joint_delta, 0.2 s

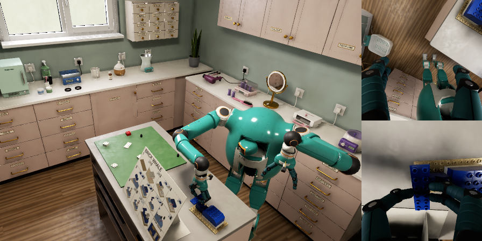R joints 80 49 -55 88 80 -96 -14, 527 -162 64, 2 2 -100, 38 93 3, 26, tips 0 -23 128, 12 20 128, -12 20 128. L joints 99 66 -50 111 -70 110 -18, 399 184 265, 0 0 -100, 0 -100 0, 126, tips 0 75 145, 12 -74 147, -12 -74 147. Torso joints 466. Base. Camera 1460 160 1105, -78 -38 -50, -46 89 5

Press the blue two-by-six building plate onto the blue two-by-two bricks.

R500503502505500499502506t500496500i500504500m500504500 L501500500500501500500500 B500500500
